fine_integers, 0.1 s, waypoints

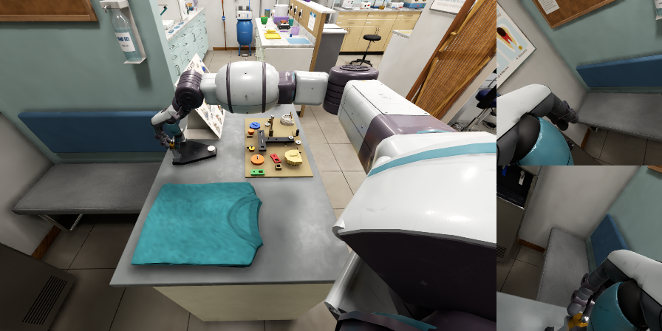R 776 -276 108, 4 2 -100, 91 42 4, 14, tips 21 40 153, 35 73 154, 8 77 154. L 720 175 467, 0 0 -100, -100 0 0, 119, tips 22 14 152, 30 -130 154, 6 -130 154. Base. Head -47 45. Camera 169 -59 567, 48 -51 -71, -73 -68 0
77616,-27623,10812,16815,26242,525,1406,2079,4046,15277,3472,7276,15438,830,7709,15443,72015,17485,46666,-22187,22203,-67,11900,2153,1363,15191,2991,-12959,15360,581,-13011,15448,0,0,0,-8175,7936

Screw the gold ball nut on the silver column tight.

77665,-27600,10971,22684,21086,445,122,2398,6588,14339,3182,6077,14990,788,6322,14850,72112,17449,46645,-22220,22218,0,11900,2153,1363,15191,2991,-12959,15360,581,-13011,15448,50,27,-5,-8092,7873
